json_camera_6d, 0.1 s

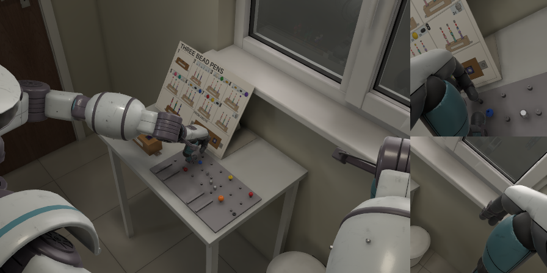R 344 142 811, -1 75 67, 64 -51 58, 119, tips 21 -14 152, 30 130 154, 6 130 155. L -27 69 1502, 4 71 70, -56 60 -58, 9, tips 24 -37 134, 26 -79 136, 9 -54 93. Base. Camera 1823, 0 -74 -67
{"right": {"position": [0.344, 0.142, 0.811], "rotation": [-0.770, -0.428, 0.473, 0.638, -0.509, 0.577], "gripper": 0.119, "thumb": [0.021, -0.014, 0.152], "index": [0.030, 0.130, 0.154], "middle": [0.006, 0.130, 0.155]}, "left": {"position": [-0.027, 0.069, 1.502], "rotation": [0.830, 0.370, -0.418, -0.557, 0.596, -0.578], "gripper": 0.009, "thumb": [0.024, -0.037, 0.134], "index": [0.026, -0.079, 0.136], "middle": [0.009, -0.054, 0.093]}, "base": [0.000, 0.000, 0.000]}

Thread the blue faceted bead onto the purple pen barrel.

{"right": {"position": [0.345, 0.142, 0.810], "rotation": [-0.770, -0.429, 0.473, 0.638, -0.509, 0.578], "gripper": 0.119, "thumb": [0.021, -0.014, 0.152], "index": [0.030, 0.130, 0.154], "middle": [0.006, 0.130, 0.155]}, "left": {"position": [-0.024, 0.074, 1.507], "rotation": [0.829, 0.371, -0.418, -0.558, 0.595, -0.578], "gripper": 0.009, "thumb": [0.024, -0.037, 0.134], "index": [0.026, -0.079, 0.135], "middle": [0.009, -0.054, 0.092]}, "base": [0.000, 0.000, 0.000]}
